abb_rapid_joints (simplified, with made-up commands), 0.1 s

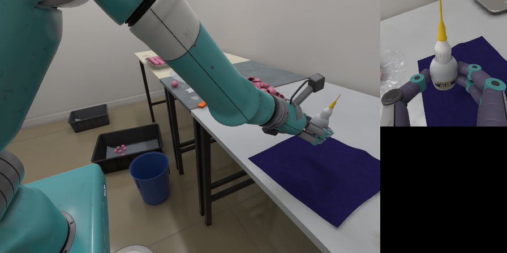R joints 5 34 108 10 -28 107, 641 -54 826, 89 -9 -45, -19 -96 -18, 29, tips 0 -22 122, 10 21 123, -10 21 123. Torso joints 373. Camera 278 -259 1059, 30 78 -54, 91 -40 -7
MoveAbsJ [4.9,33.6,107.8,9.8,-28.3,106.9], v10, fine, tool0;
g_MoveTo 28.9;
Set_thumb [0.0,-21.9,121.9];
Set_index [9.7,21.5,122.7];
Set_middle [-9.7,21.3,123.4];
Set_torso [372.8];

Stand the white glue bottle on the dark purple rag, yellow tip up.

MoveAbsJ [8.0,36.2,109.6,10.6,-39.1,102.3], v150, fine, tool0;
g_MoveTo 14.3;
Set_thumb [0.0,-11.3,118.6];
Set_index [9.7,12.7,120.1];
Set_middle [-9.7,11.8,121.1];
